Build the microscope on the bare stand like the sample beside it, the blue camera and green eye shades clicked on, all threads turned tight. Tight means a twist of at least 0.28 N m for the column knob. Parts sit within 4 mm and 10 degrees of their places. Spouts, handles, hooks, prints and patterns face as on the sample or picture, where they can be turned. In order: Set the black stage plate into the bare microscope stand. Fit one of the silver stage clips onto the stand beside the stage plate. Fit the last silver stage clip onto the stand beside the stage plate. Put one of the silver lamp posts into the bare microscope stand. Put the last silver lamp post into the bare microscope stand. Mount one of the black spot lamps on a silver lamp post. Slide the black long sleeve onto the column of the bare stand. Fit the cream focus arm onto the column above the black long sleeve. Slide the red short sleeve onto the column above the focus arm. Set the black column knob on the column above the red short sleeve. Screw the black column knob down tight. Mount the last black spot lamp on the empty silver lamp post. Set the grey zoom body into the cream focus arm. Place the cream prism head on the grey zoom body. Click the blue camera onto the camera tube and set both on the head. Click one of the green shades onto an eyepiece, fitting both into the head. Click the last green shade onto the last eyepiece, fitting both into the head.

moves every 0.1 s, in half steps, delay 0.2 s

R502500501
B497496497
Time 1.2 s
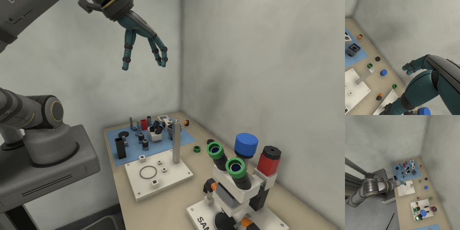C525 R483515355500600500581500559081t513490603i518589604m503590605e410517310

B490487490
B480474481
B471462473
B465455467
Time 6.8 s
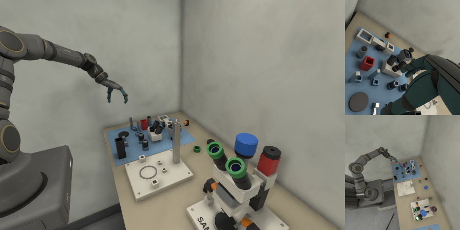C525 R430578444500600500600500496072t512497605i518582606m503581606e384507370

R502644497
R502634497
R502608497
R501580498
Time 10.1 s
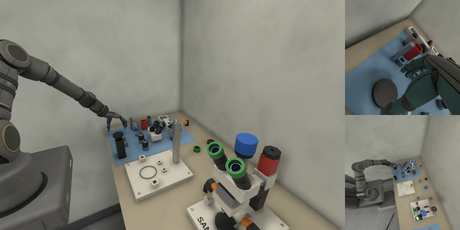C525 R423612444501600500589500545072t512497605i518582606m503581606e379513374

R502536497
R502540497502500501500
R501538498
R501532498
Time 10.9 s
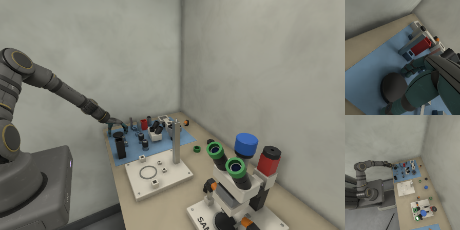C525 R423621443500600500589500545072t512497605i518582606m503581605e377519378

Rt500507500i500493500m500492500
Rt500511500i500489500m500488500
Rt500510500i500490500m500488500
Rt500510500i500490500m500490500
Rt500497500i500502500m500495500
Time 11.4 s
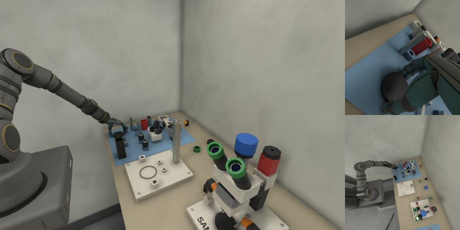C525 R423621443500600500589500545054t513506605i518572606m503572606e377520378

Rt500504500i500498500m500499500
Rt501512499i500494499m500498499
Rt501518498i500490499m500496499
Rm500495499
Rt501517498i499488499m500492499
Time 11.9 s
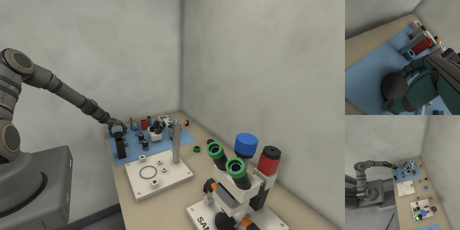C525 R423622443500600500589500545051t513507605i518571605m503571605e377520378

hold
hold
R501482498
R501462498
R502432501499508502500
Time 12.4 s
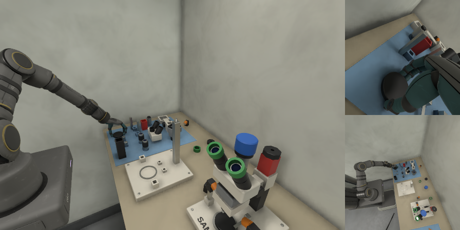C525 R423621443500600500589500545050t513507604i518571605m503570605e377519378

R503408500499516502500
R506388492500526500500
R514376481500532500500
R531388456500540500500
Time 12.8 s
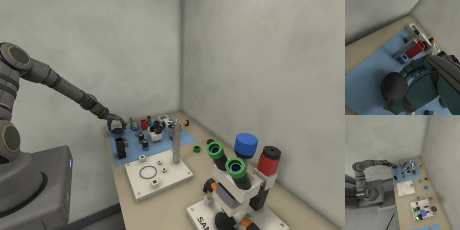C525 R423611443500600500591500541050t513507604i517571605m503570605e379512373

R550412430500544500500t500517498
R567446405500546500500
R577472390498546499500
R583490383497546500500
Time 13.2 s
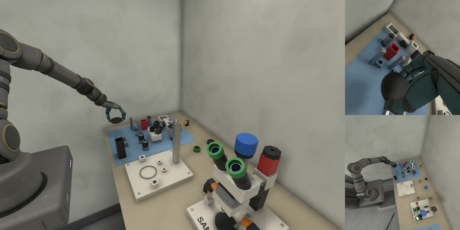C525 R428594436500600501598500521050t513507604i517571605m503570605e381503365

R585498381497546500500
R585500381500544500500
R585502381500544500500
R585502381500544500500
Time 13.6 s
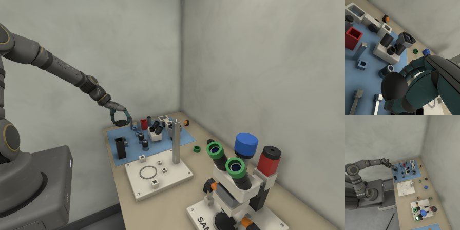C525 R441592418500600500600500495050t513507604i517571605m503570605e385498360

R586502379500544500500
R586502379498544499500
R585502381498544499500
R585504381498544499500
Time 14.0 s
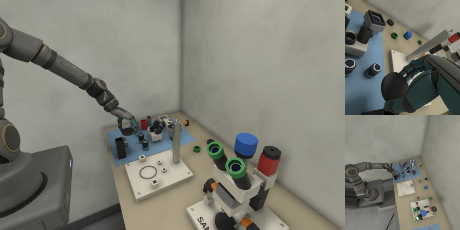C525 R456592397500600501595500469050t513507604i517571605m503570605e389496358

R583508383500544500500
R578526386500546500500
R570548400500548500500t499517498
R551576428500544500500
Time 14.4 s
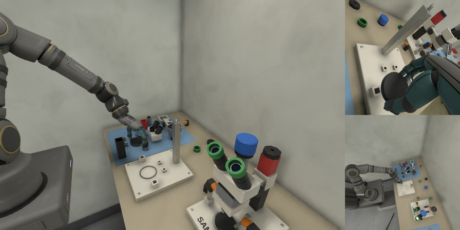C525 R468593381500600500586500449050t513507604i517571605m503570605e394496359

R531596458498536499500
R514592481500526500500
R504574491500518500500
R501544496
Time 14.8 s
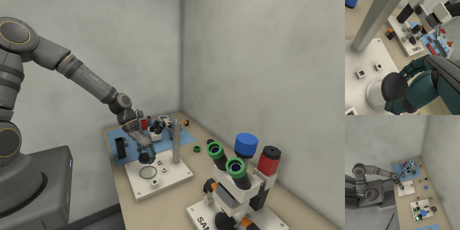C525 R476605369500600500572500430050t511507604i517570605m503570605e402506370

hold
hold
hold
Rt502517499i500489499
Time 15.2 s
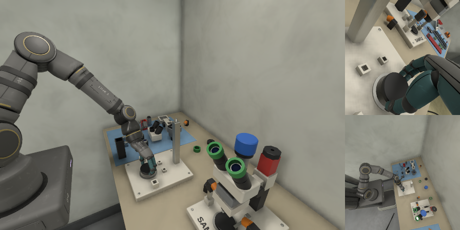C525 R476613369500600500567500426050t511507604i517570605m503570605e403509373

hold
R503500500
R503506500
R503510500
R503514500498500499500
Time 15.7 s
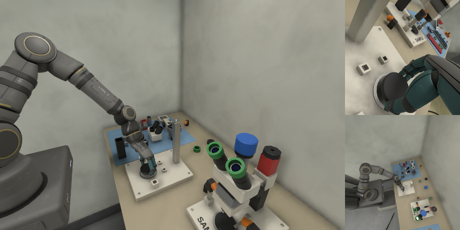C525 R476613369500600500567500426051t512507605i518570605m503569605e404510373

R503512500
R503512500
R501512498
R501512498
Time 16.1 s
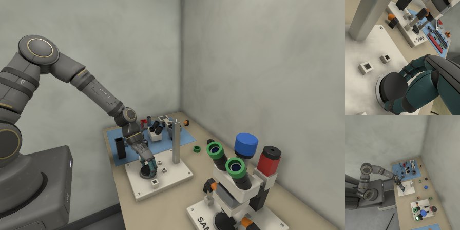C525 R476615369501600499567499426051t512507605i518570605m503569605e404511375

hold
R500498500
R500498500
hold
hold
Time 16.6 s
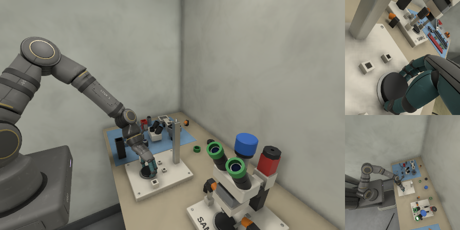C525 R476616369501600499567499426051t512507605i518570605m503569605e404512375

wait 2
Rt501513499i499493499m501496499
Rt500504500i500498500m500499500
Rt500499500i500501500m500501500
Rt500499500i500501500m500501500
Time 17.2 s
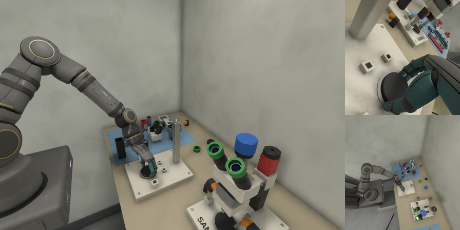C525 R476616369501600499567499426051t512506605i518571605m503570605e404512375

Rt500498500i500502500m500502500
Rt500498500i500502500m500503500
Rt500495500i500506500m500507500
Rt500496500
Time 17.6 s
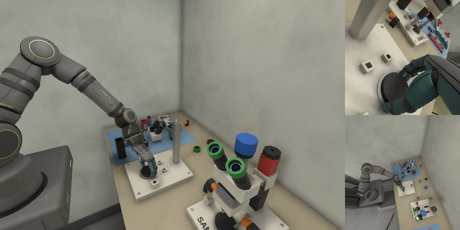C525 R476616369501600499567499426057t512503605i518573605m503573605e404512375

Rt501498500
Ri500501500
R500496500t501497500i500504500m500504500
R500482500
R500464500t500497500
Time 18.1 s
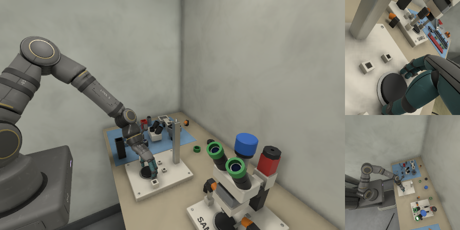C525 R476616369501600499567499426065t513500605i518578605m503578605e404512375

R501442498
R501430498
R501434498
R501448498
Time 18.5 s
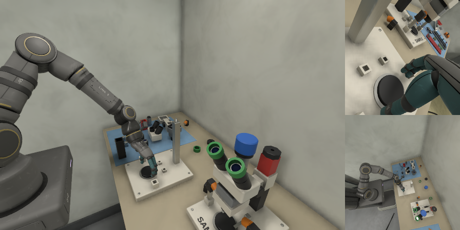C525 R476610369501600499568499426072t513497605i518581605m503581605e402507371

R501470498
hold
hold
R501498498
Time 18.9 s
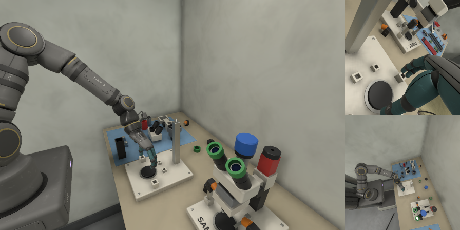C525 R476602369501600500568499426072t513497605i518581605m503581605e401503367

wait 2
R501500498i500501500m500499500
Rt500498500i498503500m500486497
Rt500495499i497505499m501464483
Rt500494499i496506499m502461468
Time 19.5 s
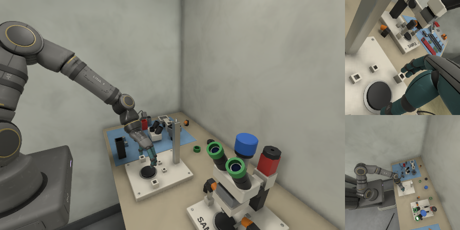C525 R476602369501600499567499426070t513495605i517584605m503572603e400503367

Rt500495499i497504499m502473465
hold
hold
Rm500499494
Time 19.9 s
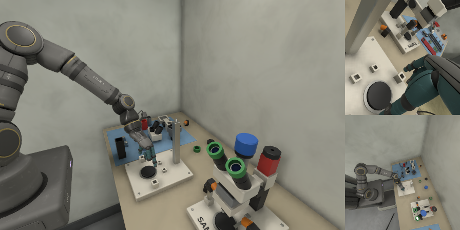C525 R476602369501600499567499426061t513490603i514589604m505538568e400503367

hold
R501486498500502500500t500505501i499495501
R501466498t500511501i499489501
R491446516500506500500t500512501i500488501
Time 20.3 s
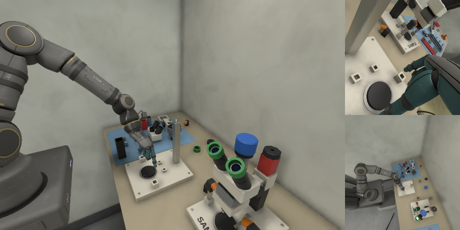C525 R476601369501600499567499426056t513493604i513585605m505537562e400503367

R472438541502510501500t500512500i500487500
R449450572502514501500t500511500i500488500
R432474597502516501500t500512500i500488500
R421498611500516500500t500512500i500488500
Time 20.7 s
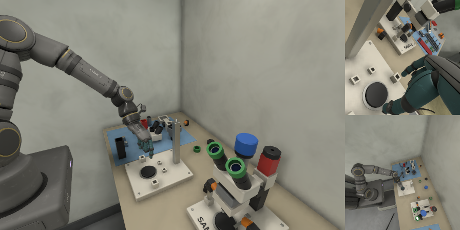C525 R473593374501600500564500423035t513506605i513571605m505537562e397500363

R417514617500516500500t500510500i500495500
R414520621500516500500t500503500i500498500
R414522621502516501500t500502499i500494499
R415524619502516501500t500501500i500498500
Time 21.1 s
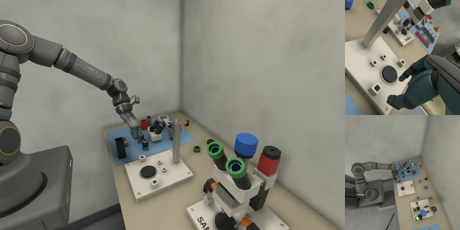C525 R458594395501600500556499417019t513517605i513561605m505537562e392504369

R417530617500514503500t500504499i500496499
R425546604500514503500t501510498i501492498m500500498
R439568584502514501500t500501500i500499500m500500501
R462578554502512501500t500505499i500495499m500500499
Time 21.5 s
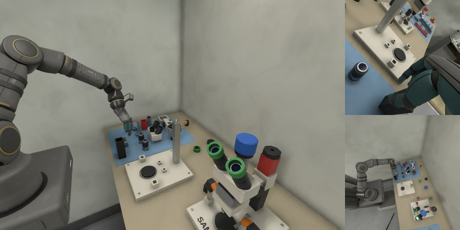C525 R446598411501600500550499413012t513522604i513556604m505537562e390514377

R481572528502510501500t499496501i499505501m500500501
R493552510
hold
hold
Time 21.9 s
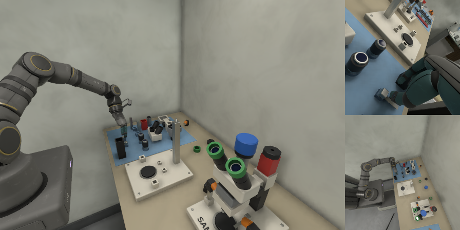C525 R441609418500600500544500410013t513521604i513557605m505536562e390524383

hold
hold
R503502500
R503514500
R503530500
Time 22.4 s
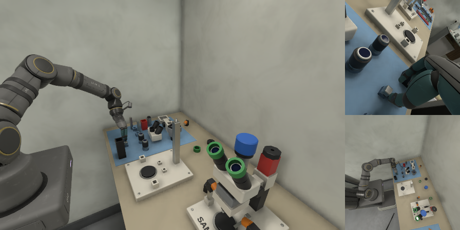C525 R441611418500600500544500410015t512520604i512559605m505536562e390525383

R503538500
R501538498
R501526498
hold
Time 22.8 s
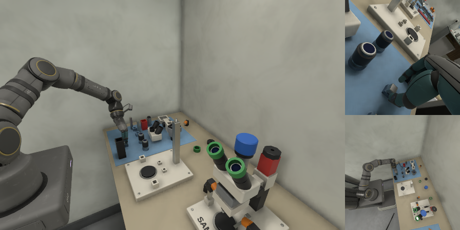C525 R441616419500600500544500410015t512520604i512559605m505536562e391528385

hold
Rt500503500i500498500
R501500498t500505500i500496500
Rt500505500
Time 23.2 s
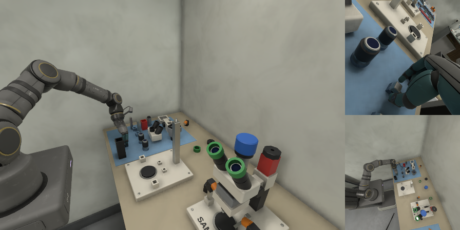C525 R441618419500600500544500410015t512520604i512558605m505536562e391529385

Rt500504500i500496500
Rt500504500i500496500
Rt500504500i500496500
Rt500504500i500496500
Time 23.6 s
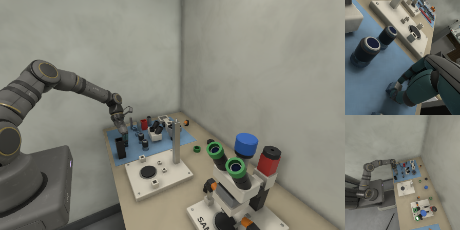C525 R441618418500600500544500410007t513526604i513554605m505536562e391529385

Rt500500499i500499500
Rt501504499i501496499m500500499
Rt501508497i502492497m500500497
Rt501510497i502490497
